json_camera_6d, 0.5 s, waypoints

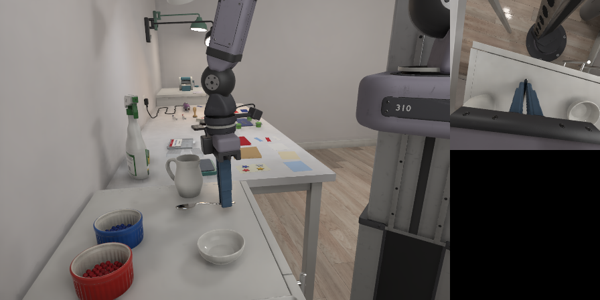R 1 117 696, 6 95 30, 25 28 -93, 8. Camera 338, -2 -96 -29
{"arm": {"position": [0.001, 0.117, 0.696], "rotation": [0.967, -0.127, 0.219, 0.247, 0.283, -0.927], "gripper": 0.008}}

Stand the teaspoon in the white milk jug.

{"arm": {"position": [-0.021, -0.059, 0.685], "rotation": [0.771, -0.587, 0.247, 0.536, 0.388, -0.750], "gripper": 0.000}}
